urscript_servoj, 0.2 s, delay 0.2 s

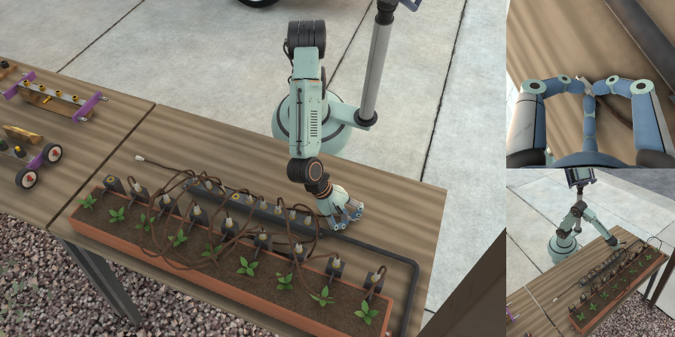R joints -20 17 107 41 51 64, 379 289 856, -17 55 -82, 24 -79 -57, 14, tips 0 -18 133, 11 5 133, -13 5 133. Torso joints 123. Base. Camera 1097 352 1908, -57 -30 -77, -43 90 -3
servoj([-0.3440, 0.2933, 1.8679, 0.7147, 0.8950, 1.1227])
rq_move(230)
set_thumb([0.000, -0.018, 0.133])
set_index([0.011, 0.005, 0.133])
set_middle([-0.013, 0.005, 0.133])
set_torso([0.123])
set_base([0.000, 0.000, 0.0000])

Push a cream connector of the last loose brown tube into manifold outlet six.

servoj([-0.3466, 0.2810, 1.8670, 0.7117, 0.9047, 1.1351])
rq_move(255)
set_thumb([0.000, -0.014, 0.131])
set_index([0.007, 0.004, 0.130])
set_middle([-0.008, 0.005, 0.130])
set_base([0.000, 0.000, 0.0001])
